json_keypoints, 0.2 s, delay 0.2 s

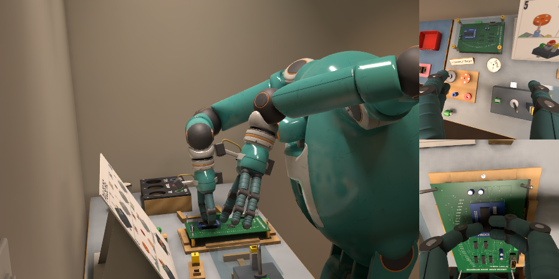R 361 -56 47, -5 2 -100, 0 -100 -2, 8, tips 0 -18 130, 12 8 131, -12 8 132. L 382 421 202, 43 23 -87, 6 -97 -23, 126, tips 0 75 145, 12 -74 147, -12 -74 147. Base. Camera 605 1688 600, -14 -97 -18, -99 16 -7
{"right": {"points": [366.4, -58.5, 166.7, 360.9, -41.7, 47.2, 360.9, -70.1, 46.6], "thumb": [0.0, -17.8, 130.2], "index": [11.5, 7.9, 130.9], "middle": [-11.5, 7.6, 131.5]}, "left": {"points": [330.7, 393.7, 307.1, 386.5, 350.5, 185.6, 378.0, 492.5, 219.1], "thumb": [0.0, 75.1, 145.4], "index": [11.5, -74.1, 146.5], "middle": [-11.5, -74.1, 146.5]}, "base": [0.0, 0.0, 0.000]}

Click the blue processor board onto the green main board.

{"right": {"points": [366.7, -58.5, 162.8, 360.9, -41.1, 43.2, 360.9, -70.7, 42.6], "thumb": [0.0, -19.8, 130.2], "index": [11.5, 9.9, 130.9], "middle": [-11.5, 9.6, 131.5]}, "left": {"points": [330.7, 394.0, 306.3, 386.2, 350.8, 184.7, 377.7, 492.8, 218.2]}, "base": [0.1, 0.0, 0.000]}
